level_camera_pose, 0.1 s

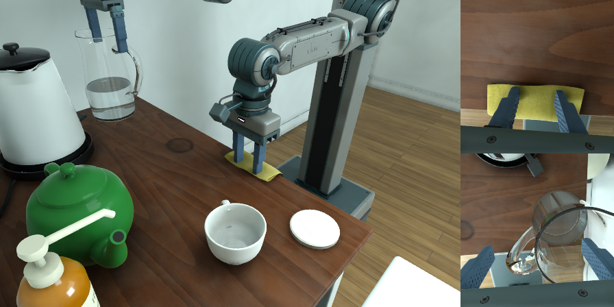R -278 193 742, 0 100 0, -71 0 71, 110. L 41 377 527, 0 100 0, -69 0 73, 44. Camera 392, 1 56 83, 100 -1 0
R431548435500600500429500571110 L510594382500600500431500573044

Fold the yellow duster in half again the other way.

R430549435500600500429500571110 L503596374499600500431500573044
